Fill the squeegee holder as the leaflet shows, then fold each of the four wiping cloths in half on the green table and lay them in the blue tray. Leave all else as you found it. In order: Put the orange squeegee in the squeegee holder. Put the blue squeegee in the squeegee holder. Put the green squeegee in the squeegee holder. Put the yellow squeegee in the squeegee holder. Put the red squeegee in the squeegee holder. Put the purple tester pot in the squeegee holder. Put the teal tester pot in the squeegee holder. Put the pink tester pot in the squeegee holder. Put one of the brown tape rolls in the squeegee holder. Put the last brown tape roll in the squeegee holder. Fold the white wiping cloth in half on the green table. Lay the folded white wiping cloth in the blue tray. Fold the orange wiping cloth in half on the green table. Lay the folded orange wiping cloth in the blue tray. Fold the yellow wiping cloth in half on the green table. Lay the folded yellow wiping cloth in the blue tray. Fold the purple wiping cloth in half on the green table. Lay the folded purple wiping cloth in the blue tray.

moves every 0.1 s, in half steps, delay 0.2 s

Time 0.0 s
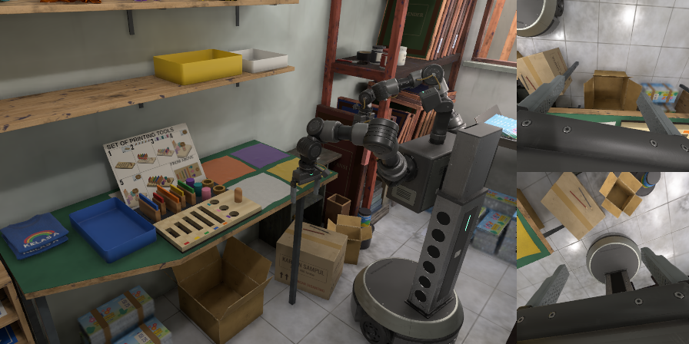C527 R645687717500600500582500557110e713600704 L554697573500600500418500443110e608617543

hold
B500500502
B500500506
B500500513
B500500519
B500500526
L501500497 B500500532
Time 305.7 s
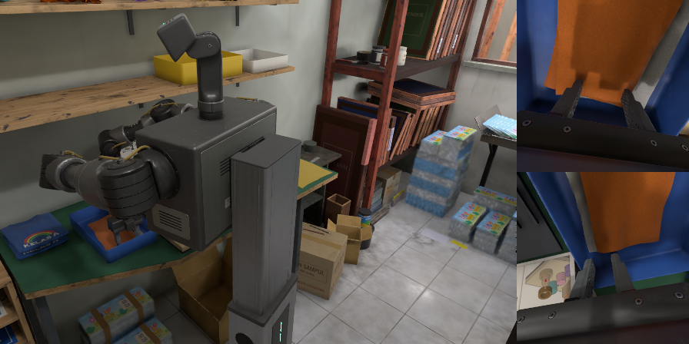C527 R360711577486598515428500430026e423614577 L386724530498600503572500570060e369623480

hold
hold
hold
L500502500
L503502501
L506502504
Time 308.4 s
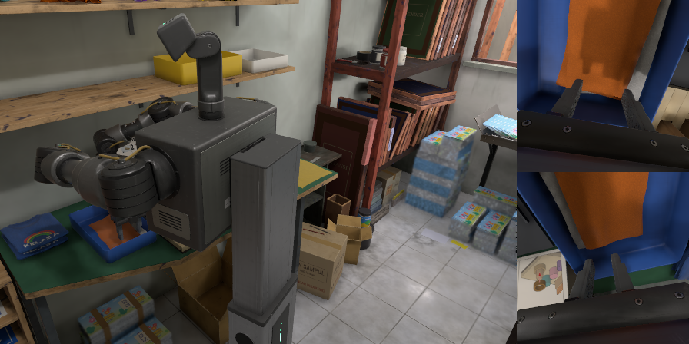C527 R356706572479596521428500430026e421612575 L388714532489599512572500570060e367617480

R483476468510500509500e486480475 L485446482521500522500
R487472466510502509500e485476474 L488446479521502520500
R502464467507508506500e488480481 L494446468514508514500
R518460463501514504500e494478491 L500450457507514506500
R531454464498520501500 L505450447501518502500
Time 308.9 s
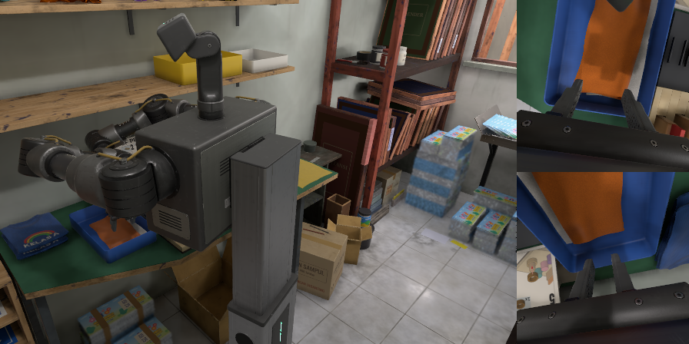C527 R351699564472592529427500431026e418608570 L385701528474592528572499569060e361609475

R539452461497522497500e494462490 L509450441497522499500
R544452459496524495500 L512452437495524498500
R545450461496524495500 L510452438494524496500
R546454463496524495500e491428471 L509454441494524496500
R545458467494526496500e494410468 L511458446492526497500
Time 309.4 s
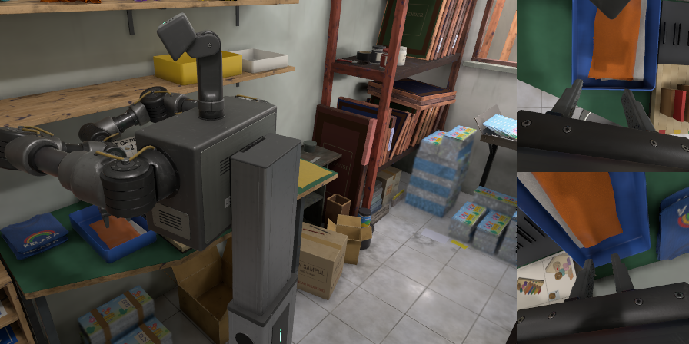C527 R360688555478592532417499445026e417600568 L386688515478592533583500555060e354599465

R548466475492528497500e502422482 L510466460491528499500
R552476480490528497500e507456502 L505476474489528500500
R554484490489530498500e511462511 L501484487489528498500
R554490494489530498500e512464515 L502488493487530499500
R553490492487530499500e513468516 L501490491487530501500
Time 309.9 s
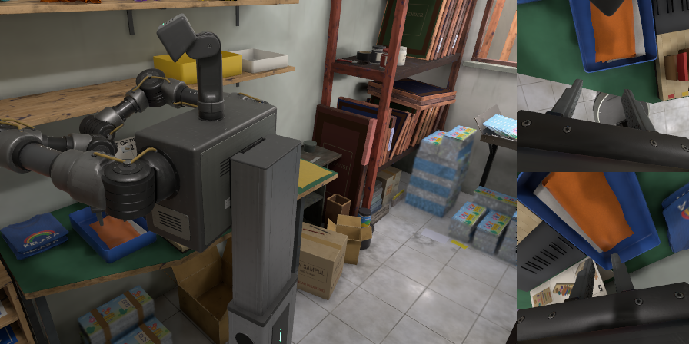C527 R371679547486594530407498464026e417585564 L388680504487594530594502535060e350591455

R553488488487530499500e515474522 L502488489489530500500
R553488488487530501500e518472523 L502488489489530500500
R552488490489530500500e517472521 L501488491489530500500
R553488492489532500500e518476525 L501488491487530501500
R552488490487532499500 L501488491487530501500
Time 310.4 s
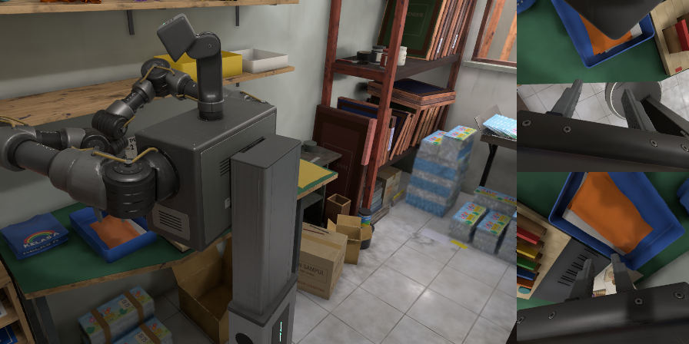C527 R384676545493597523401495490026e420577569 L388677501494597523599504509060e349587451

R550488491487530499500 L501488491487530501500
R550488491489528498500 L501488491489530500500
R552488490489530500500 L500488489489530500500
R551488489489530500500 L499488487487530501500
R549488489487530501500 L500488489487528501500
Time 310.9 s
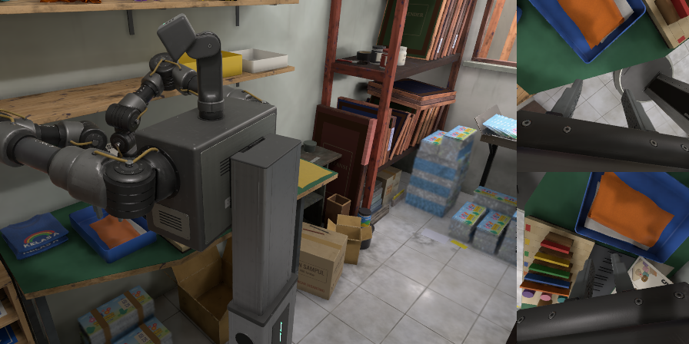C527 R397673543498599514401495517026e425574576 L388674499498599514598504483060e349584450

R550490491487528499500 L501488491489528500500
R546490493489526500500 L502488493489526500500
R540490493491524499500 L501490491492524501500e507480508
R531492492493520498500 L499492492492520501500
R527494492493516498500 L499494492494516500500
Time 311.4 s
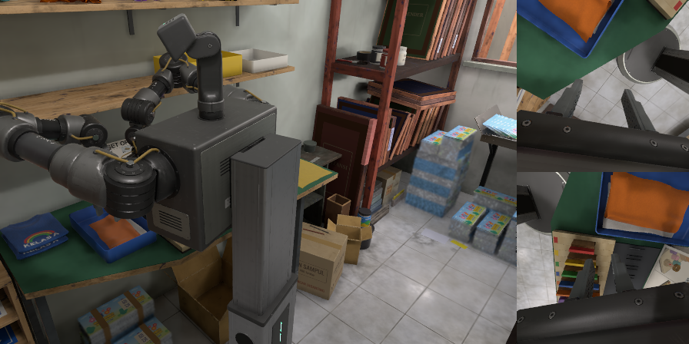C527 R409671540499600505409497540026e431574585 L388671497500600505591502460060e350580451

R521496494496512500500 L500496496496512500500
R514496497496510500500 L499496498496508500500
R508498499
L500498500500502500500
hold
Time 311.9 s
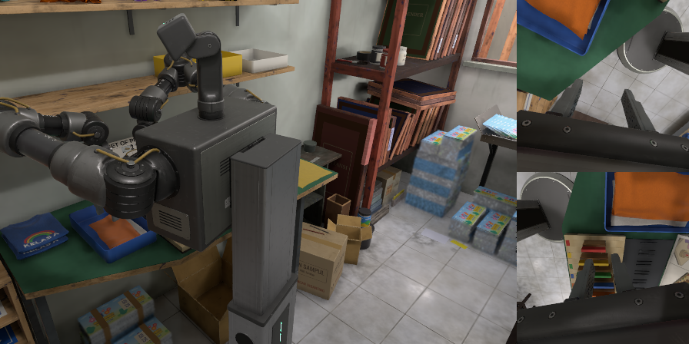C527 R414669539500600500414500551026e434574589 L388670496500600500586500449060e351577453

hold
hold
B500500501
L500500500 B500500507
B499500516
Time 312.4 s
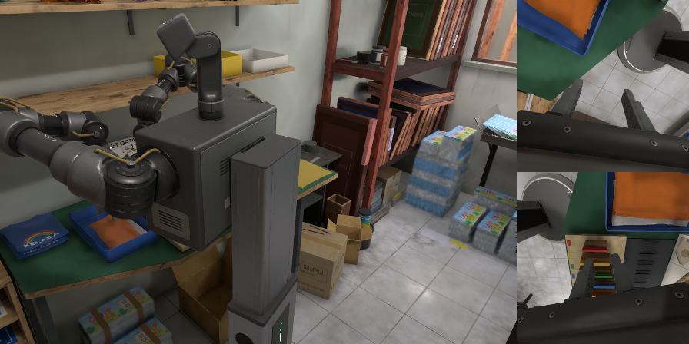C527 R414669539500600500414500551026e435574590 L388670496501600501586500449060e351577453

B498500526
R498498494 B498500534
L500500496 B498500541
B497500548
L499500498 B497500555
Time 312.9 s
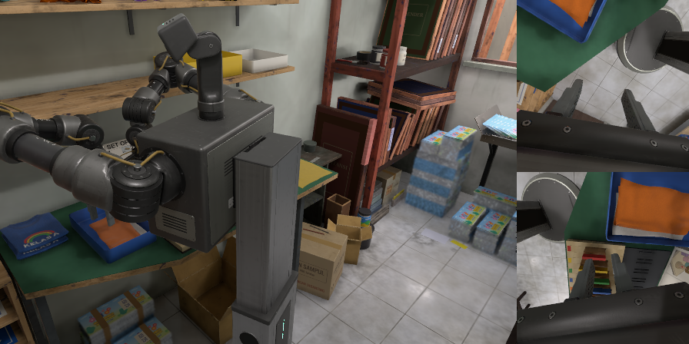C527 R409669532500600500410500544026e427574585 L387670487500600501590500456060e353577443

B497500561
B496500567
B495500572
L501500497 B495500576
R501500497 B496500578
